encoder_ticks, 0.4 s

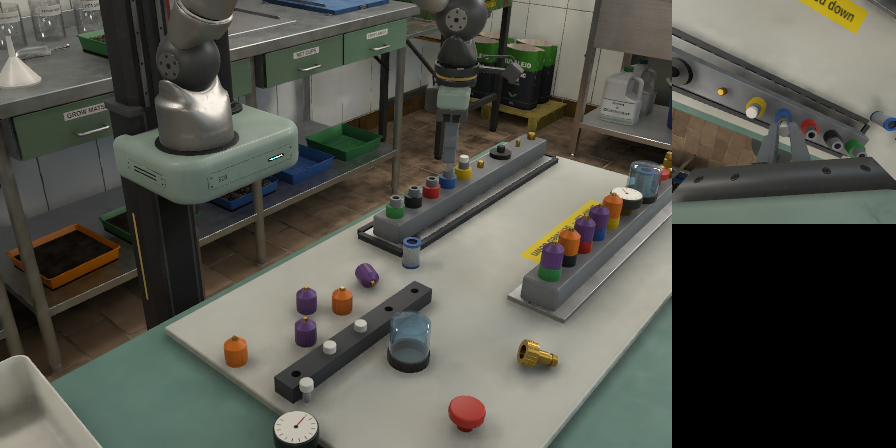R joints -12 28 8 102 -5 50 -8, 525 160 116, 0 0 -100, 50 -87 0, 14. Torso joints 529. Camera 1079 -722 542, -59 65 -48, 74 68 0
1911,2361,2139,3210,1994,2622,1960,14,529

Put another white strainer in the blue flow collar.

1911,2371,2138,3215,1992,2607,1962,0,529
